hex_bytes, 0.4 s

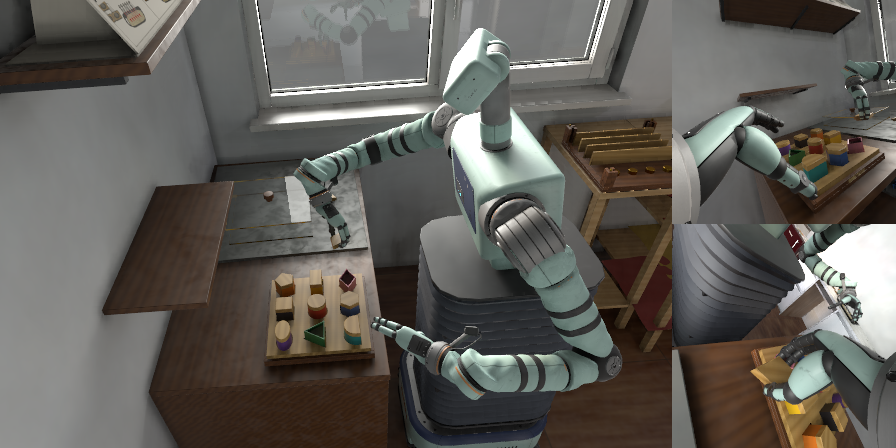R -44 882 1016, 0 100 0, 58 0 -82, 33, tips 13 16 104, 21 62 105, 5 62 105. L 83 842 656, -30 62 73, 84 53 -10, 81, tips 13 10 103, 18 -89 104, 3 -90 105. Base. Camera 1005, -4 63 78, 100 6 0

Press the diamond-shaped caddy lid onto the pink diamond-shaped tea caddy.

662BC68A17FC80F30BC688008008008008008008008008007FB8027FC800800800000800800800800800800800800800800800800
